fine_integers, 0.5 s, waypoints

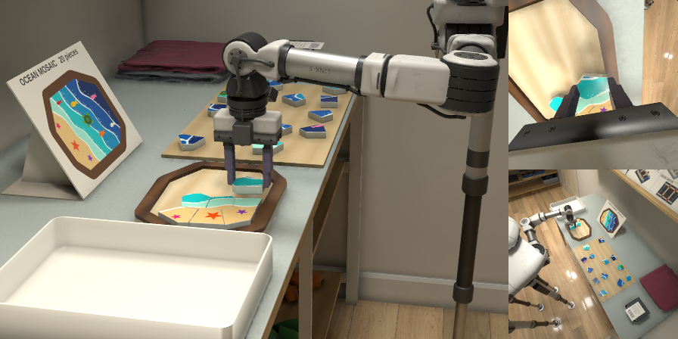R 703 161 58, 0 1 -100, -91 41 0, 53. Base. Camera 939 1526 626, -16 -91 -37, -98 18 -2
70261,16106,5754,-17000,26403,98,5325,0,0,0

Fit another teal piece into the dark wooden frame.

70256,15801,4913,-16996,26396,-39,4743,-2,11,0
